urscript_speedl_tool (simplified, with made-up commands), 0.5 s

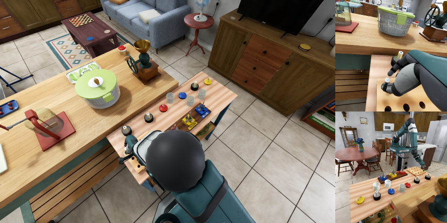R -222 745 248, -48 88 -9, -23 -2 97, 12, tips 15 28 124, 16 66 125, 6 44 74. Base. Head 50 57. Camera 805, 0 84 54, 100 0 0

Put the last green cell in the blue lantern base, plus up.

speedl(in_tool([-0.008, -0.001, 0.013, 0.00, 0.00, 0.00]), a=5)
rq_move(233)
set_thumb([0.000, 0.008, 0.000])
set_index([0.000, -0.006, 0.000])
set_middle([0.000, 0.000, 0.000])
set_base([0.000, 0.000, 0.000])
set_head([0.00, 0.00])
